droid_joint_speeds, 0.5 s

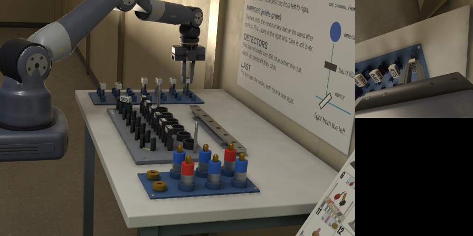R joints -30 66 33 -1 81 120, 624 324 59, 1 -1 -100, 100 0 1, 15. Torso joints 484. Base. Camera 37 -1519 505, 28 91 -29, 96 -27 6

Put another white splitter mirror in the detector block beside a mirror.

[0.03, -0.32, 0.10, 0.00, 0.22, -0.23, 1.00, 0.000, 0.000, 0.000, 0.000]
